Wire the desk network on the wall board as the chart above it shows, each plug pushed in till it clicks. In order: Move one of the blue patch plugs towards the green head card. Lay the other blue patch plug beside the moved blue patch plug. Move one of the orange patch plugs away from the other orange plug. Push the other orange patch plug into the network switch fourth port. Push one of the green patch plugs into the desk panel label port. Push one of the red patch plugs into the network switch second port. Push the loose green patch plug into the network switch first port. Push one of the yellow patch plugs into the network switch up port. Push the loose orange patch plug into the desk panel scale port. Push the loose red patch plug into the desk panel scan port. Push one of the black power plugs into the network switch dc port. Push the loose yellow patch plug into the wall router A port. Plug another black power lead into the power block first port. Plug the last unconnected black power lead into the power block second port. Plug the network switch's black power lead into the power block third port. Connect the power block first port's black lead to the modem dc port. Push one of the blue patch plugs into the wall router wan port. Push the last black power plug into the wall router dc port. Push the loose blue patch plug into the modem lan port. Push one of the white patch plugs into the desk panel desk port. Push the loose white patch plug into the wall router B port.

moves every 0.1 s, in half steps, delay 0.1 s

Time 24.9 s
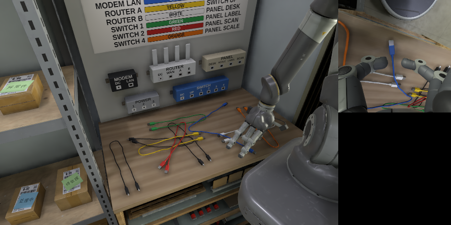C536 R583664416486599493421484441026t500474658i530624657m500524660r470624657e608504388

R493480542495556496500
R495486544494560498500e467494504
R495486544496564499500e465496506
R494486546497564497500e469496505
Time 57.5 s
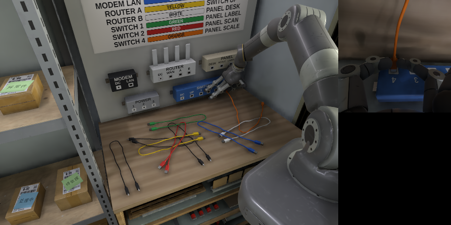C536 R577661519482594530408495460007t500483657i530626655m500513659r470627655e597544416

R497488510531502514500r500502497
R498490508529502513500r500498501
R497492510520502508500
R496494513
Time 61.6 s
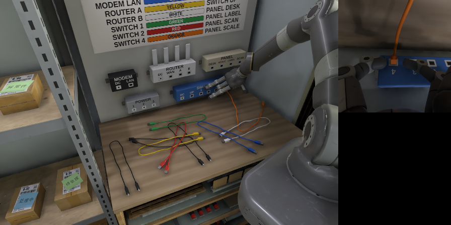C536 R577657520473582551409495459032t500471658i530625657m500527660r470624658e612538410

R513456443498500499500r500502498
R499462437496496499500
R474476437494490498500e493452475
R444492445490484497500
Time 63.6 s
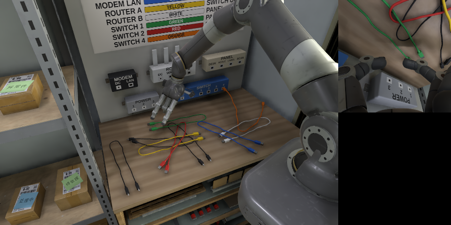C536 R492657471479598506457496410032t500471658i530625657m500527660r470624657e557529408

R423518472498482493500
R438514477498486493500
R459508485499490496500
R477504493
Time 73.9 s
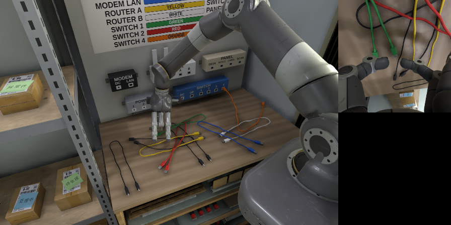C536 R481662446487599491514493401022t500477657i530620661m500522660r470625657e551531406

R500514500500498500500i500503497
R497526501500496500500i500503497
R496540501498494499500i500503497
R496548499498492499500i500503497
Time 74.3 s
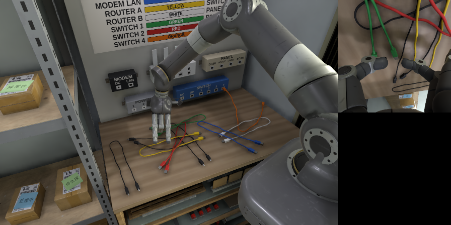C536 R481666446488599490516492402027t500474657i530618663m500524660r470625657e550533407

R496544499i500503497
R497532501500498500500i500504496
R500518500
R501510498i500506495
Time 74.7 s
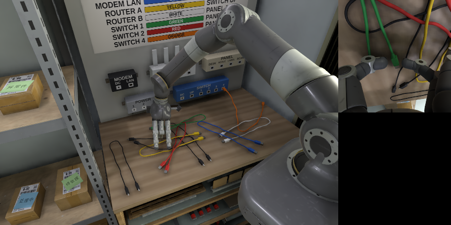C536 R480675446489599489519491402027t500474657i530615665m500524660r470625657e548541410

R501504490
R503504482t500500501
R502506480i500505496
R503506484t500500501i500505496
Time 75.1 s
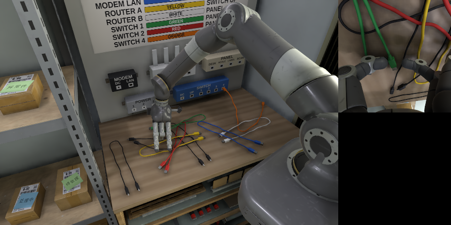C536 R481676443488599489519492402027t500474658i530618663m500524660r470625657e548540409

R501504490i500505496
R500500500i500504496
R498502508i500503497
R498504514
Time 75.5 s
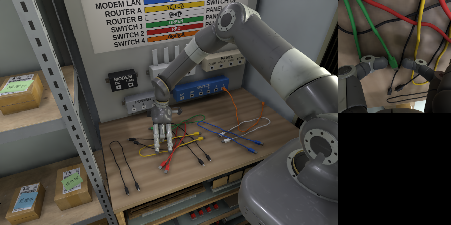C536 R481677442488599489519491402027t500474658i530623659m500524660r470625657e548540409

hold
R499506502t500499500
hold
R500504500t500498501
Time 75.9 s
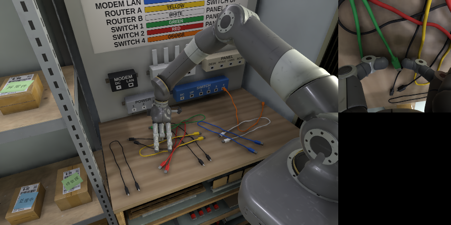C536 R480677444488599489519492402026t500475657i530624657m500524660r470625657e547541410

hold
Rt500497502
Rt500503501m500495500
R500502500
R500500500t500504501
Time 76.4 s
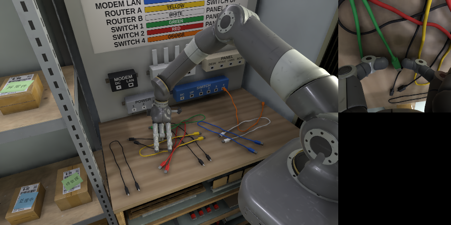C536 R480677444488599489519492402025t500475657i530624657m500524660r470625657e547541410

Rm500495500
Rt500503500m500495500
Rt500503500m500495500
Rt500503500m500495500
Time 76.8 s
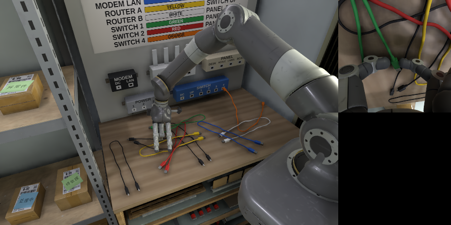C536 R480677444488599489519491402015t500479658i530624657m500518660r470625657e548541410

Rt500503498i500498502m500492496r500498502
R501500498t500511493i500493506m500481488r500494505
R501492498t500518488m500471479r500493506
R500478500t500518488i500492506r500493506
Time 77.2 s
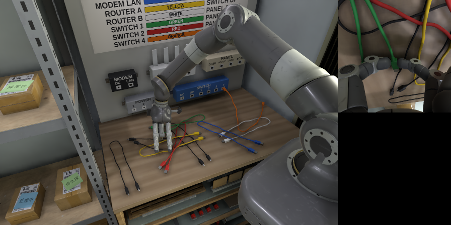C536 R480677444488599489519491402009t500481657i530622659m500513659r470623658e548541410

R500460500t500520489i500492506m500471481r500492506
R500450500i500492506r500492506
R502454501i500492505m500471480r500492506
R501468503t500519488i500492505m500470479r500492505
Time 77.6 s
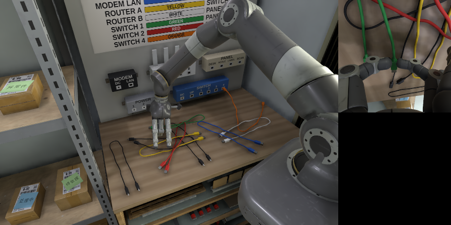C536 R480669443488599489519491402008t500482657i530613667m500513659r470613666e549536408

R500486500i500492505
Ri500492505r500497502
Ri500492504r500495503
hold
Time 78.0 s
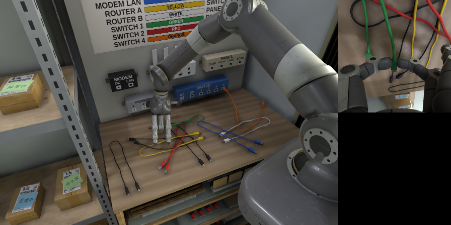C536 R480665444488599489519491402008t500483657i530603673m500513659r470606671e550533407

Ri500512492r500511492
Ri500519488r500516489
Ri500519488r500516488
Ri500515489r500514488
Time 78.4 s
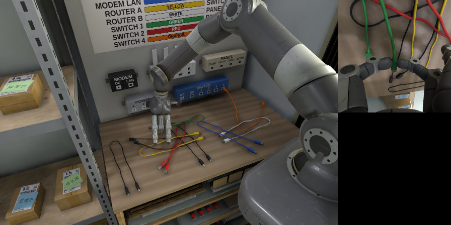C536 R480665444488599489519491402008t500483657i530609669m500513659r470612667e550533407

Ri500511491
hold
hold
hold
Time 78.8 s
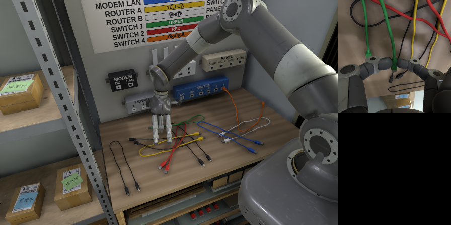C536 R480665444488599489519491402008t500483657i530624657m500513659r470625656e550533407

hold
hold
R508490507
R518478516
R533460527
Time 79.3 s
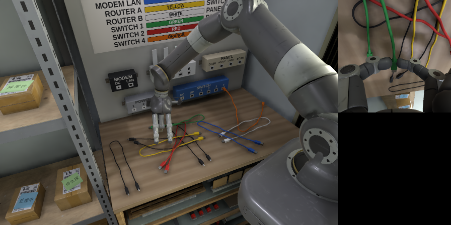C536 R482664445488599489519491402008t500483657i530626656m500513659r470626655e551533407

R547446536
R556438543
R559436546
R563434547
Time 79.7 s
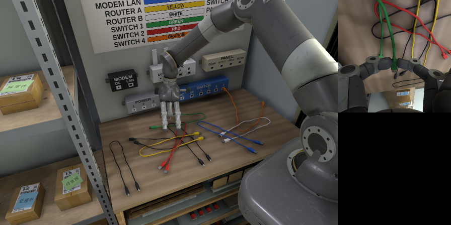C536 R492651453488599489519492402008t500483657i530626656m500513659r470626655e559526407

R565436546
R572444539e561484500
R577454535e576492505
R586460533e577494503
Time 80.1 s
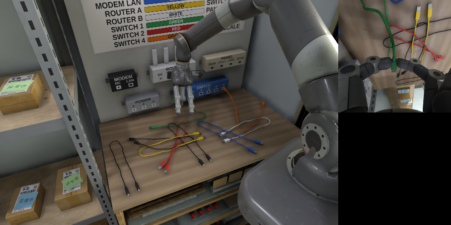C536 R508638462488599489519492402007t500483657i530626656m500513659r470626655e571521406

R591464531e587502504
R592468527e605518507
R592468527e612534510
R594470529498504499500e606538504
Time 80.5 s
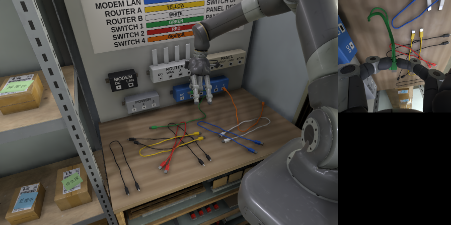C536 R528630469488599489519492402007t500483657i530626656m500513659r470626655e591521407

R590472532499512502500e590536499
R585480537499526502500e572524491
R586486541499542502500e550508486
R582490547501554503500e543500482
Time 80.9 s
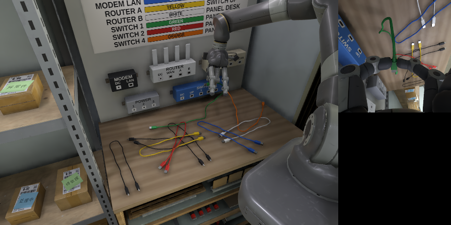C536 R548624477485598491505492400007t500483657i530626656m500513659r470626655e612528406

R581494550503564503500
R583494551503568503500
R583494551503566503500
R581494550505566504500
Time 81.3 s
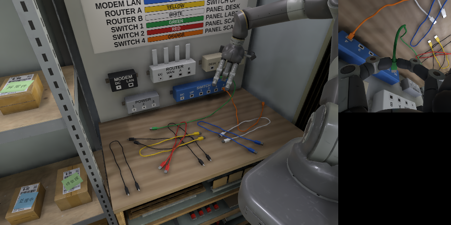C536 R567623488481598501457493410007t500483657i530626656m500513659r470626655e620528402

R580496552506566502500
R578496552506562502500e517502493
R567496552506558502500e511508499
R548502553504544499500
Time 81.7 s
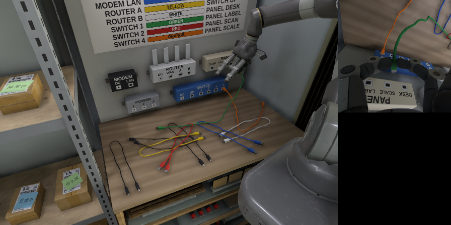C536 R584622500482597514419494442007t500483657i530626656m500513659r470626655e625528400

R523504555503530499500
R499506556503516499500
R486508550
R486506538
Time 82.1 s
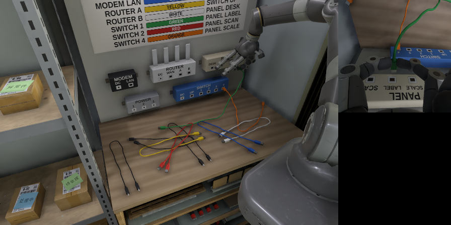C536 R588623513486597519409494459007t500483657i530626656m500513659r470626655e621533405

R489504522
R493502508
hold
R500500500
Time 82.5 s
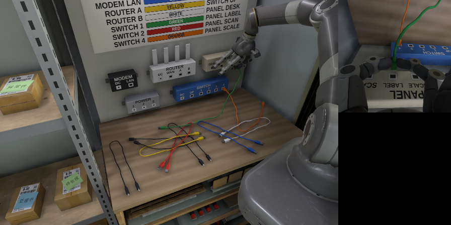C536 R586624517486597519409495459007t500483657i530626656m500513659r470626655e616537409

hold
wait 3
R499498502
R496496505500504500500
R495496509500508500500
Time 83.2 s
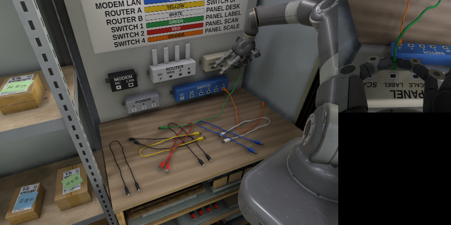C536 R586624517486597519409495459007t500483657i530626656m500513659r470626655e616537409

R494498513500506500500
R496500513
R495500511
R495500509
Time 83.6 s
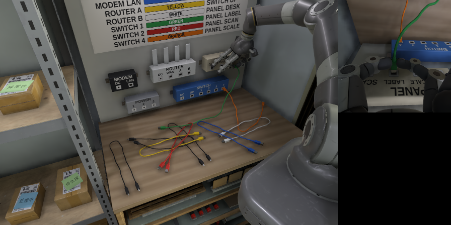C536 R585623520487597520407495463007t500483657i530626656m500513659r470626655e613539411

R497500510
R498498508502500501500
R498496508513502504500r500499502
R498494508524504510500r500496504
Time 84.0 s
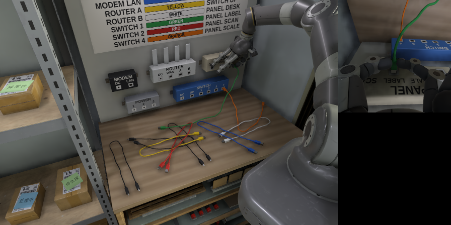C536 R584623521486597521408495461007t500483657i530626656m500513659r470627655e612541412

R498490508529504513500r500494506
R500488508531506514500
R500488506531506514500r500497503e563484459
R498488508529506515500r500500499e553492464
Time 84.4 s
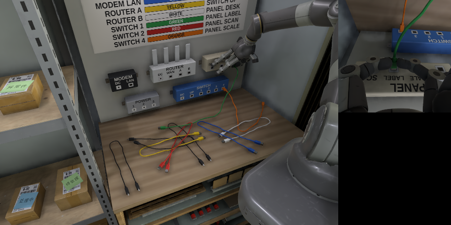C536 R584623522479588542408496461007t500483657i530626656m500513659r470624658e624535404

R497490510519504512500
R496490513
hold
hold
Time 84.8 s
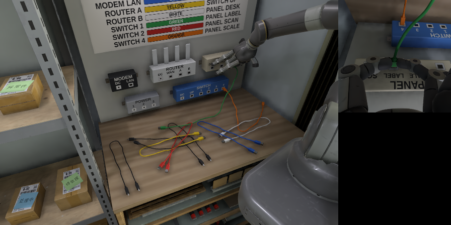C536 R584623523474582551408496460007t500483657i530626656m500514659r470622659e632534399

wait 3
R495490515
R492488520
R490488524
R490488526r500507494
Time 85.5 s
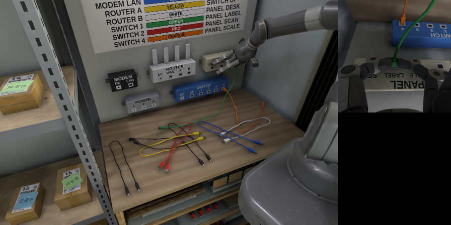C536 R584623523474582551409496460007t500483657i530626656m500514659r470622659e631535400

R490488526
R490490526
Rr500506493
hold
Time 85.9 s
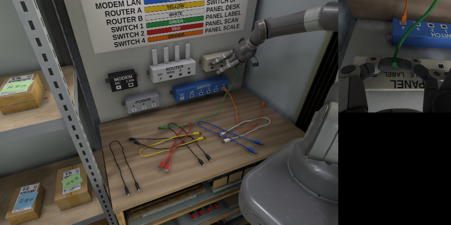C536 R583623525473582551410497457007t500483657i530626656m500514659r470624658e632537400

R495492509r500506493
R498492499
R499492497
hold
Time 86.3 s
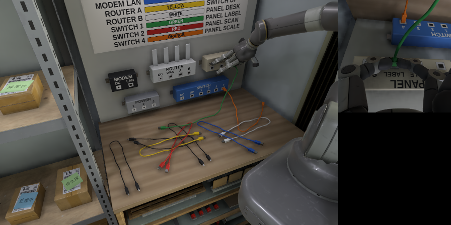C536 R583623524473581551410497458007t500483657i530626656m500514660r470624657e632536400

hold
Rt500514491m500476484r500502498
Rt500505498m500491496r500501499
Rt500499500m500500501r500501500
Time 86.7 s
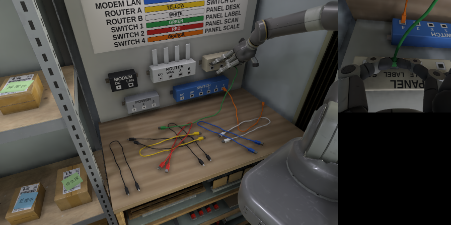C536 R583623524473582551409496458007t500483657i530626656m500514660r470625657e632535400

Rt500498500m500502500
Rt500497499m500503499r500500499
Rt500496499m500503499
Rt500495500m500505499r500503498
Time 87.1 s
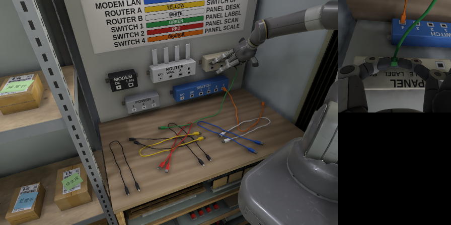C536 R583622524474582551409496459012t500481658i530626656m500516661r470625656e632535399

Rt500497501i500499501r500503498
Rr500501500
Rm500501500r500497503
hold
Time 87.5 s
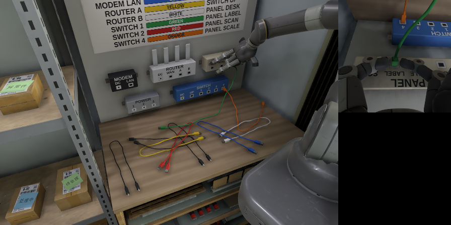C536 R584622524474582552408496460021t500477658i530625657m500521660r470628654e632534399

R497496503
R499494502r500497503
R500492500
R501488496
R505476485r500496503
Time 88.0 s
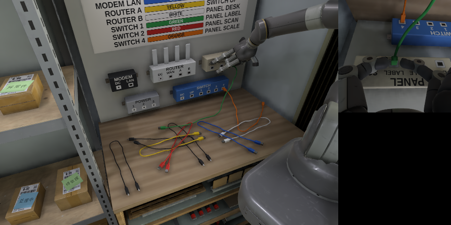C536 R584621523474582552408496460021t500476658i530625657m500521660r470626656e632534399

R511464470r500496503
R516460450497506501500r500500499
R514460435497510501500r500503498
R499472429496522499500
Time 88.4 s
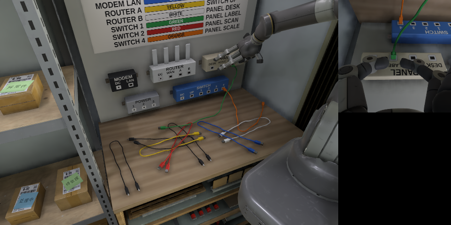C536 R586614515475582552407495464021t500476658i530625657m500521660r470622659e634526393

R483488428494534498500
R465504437494540500500
R461514450494544500500
R463518457494544500500
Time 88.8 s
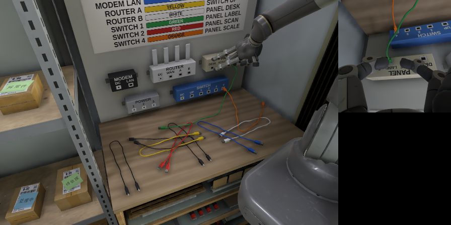C536 R582612500489583554401494490021t500476658i530625657m500521660r470625657e622506383

R461518456494544500500
R458520453492546500500
R455520455492548500500
R452522452494554500500
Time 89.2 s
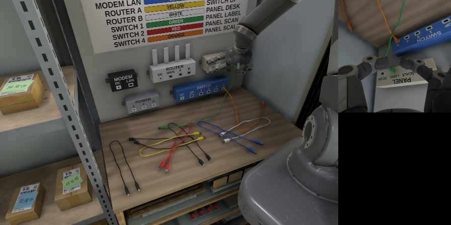C536 R574616490507586551403493525021t500477658i530625657m500521660r470624657e598496382

R441528440493564502500
R430534428491574503500
R425538424490580505500e430524529
R425540424492582506500e438530531
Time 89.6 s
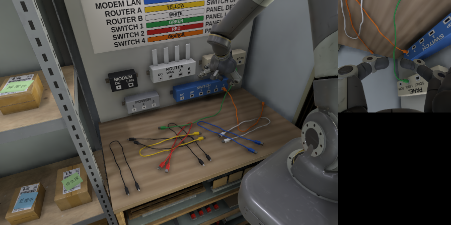C536 R561623476527589537429493570021t500477658i530625657m500521660r470624657e580496384

R428540423494580506500e442534530
R426538422495580509500e440532523
R424538422497580510500
R426538422497580510500
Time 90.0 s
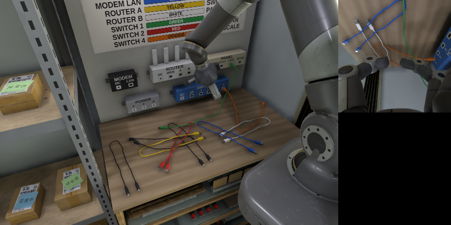C536 R545631459537592513484492598021t500477658i530625657m500521660r470624657e566502390

R428538423499580510500
R430536424501578511500
R430536424501578509500
R430536424503580509500e481514507
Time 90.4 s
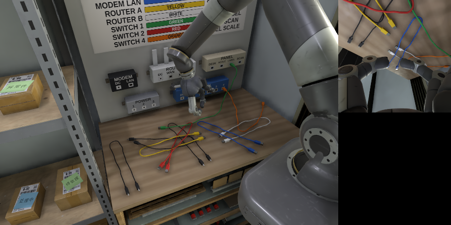C536 R529639441532594492545492589021t500477658i530625657m500521660r470624657e557508392

R430536424506578508500e485508502
R432534424506576506500
R433534427506574506500
R434534429506572506500
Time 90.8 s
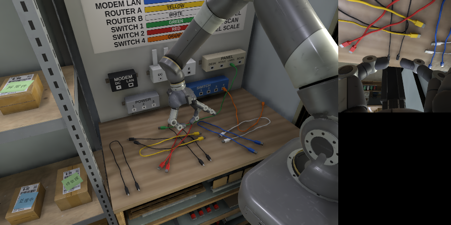C536 R513647424520596481588491547021t500477658i530625657m500521660r470624657e552510392

R439530435507570504500
R441528435508568502500
R439530435508568500500e465498477
R441530435509566499500e460500473
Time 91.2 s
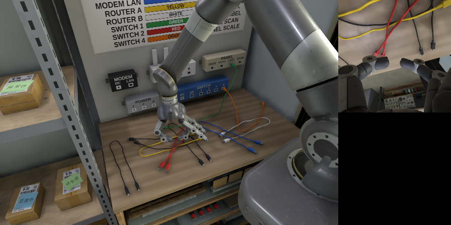C536 R498655408507598479599491494021t500477658i530625657m500521660r470624657e545510388

R445526441507560498500
R455522450506552500500e453498462
R467516465504536499500e458498462
R479508479503522499500e468500469
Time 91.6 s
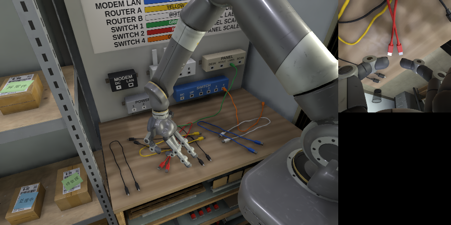C536 R487660396501599483587491451021t500477658i530625657m500521660r470624657e534510381

R490504491502510501500e484500483
hold
hold
hold
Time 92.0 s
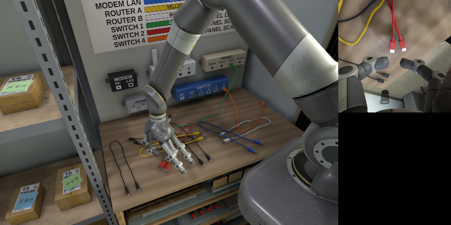C536 R485661395499599484583492445021t500477658i530625657m500521660r470624657e530510376

R503510503
R506524508e486516506
R507540513e476528509
R504550514e478536518
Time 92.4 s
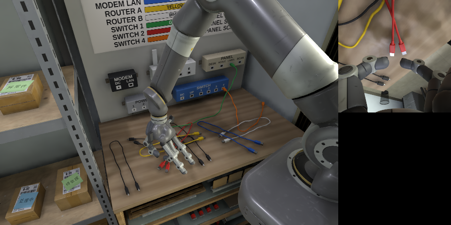C536 R486665396499599484583491446021t500477658i530625657m500521660r470624657e529511377

R505546510500500500500e479534514
R505536506e480526504
R501522503e485516500
R499510502500500500500
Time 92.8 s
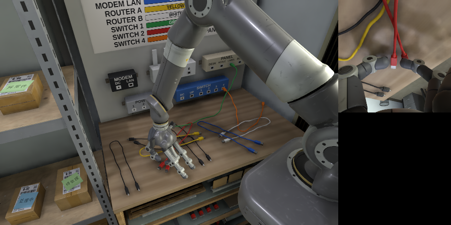C536 R487674398500599483583491446021t500477658i530625657m500521660r470624657e524519380

R489504507
R482504511
R477506514m500500501
R479508514
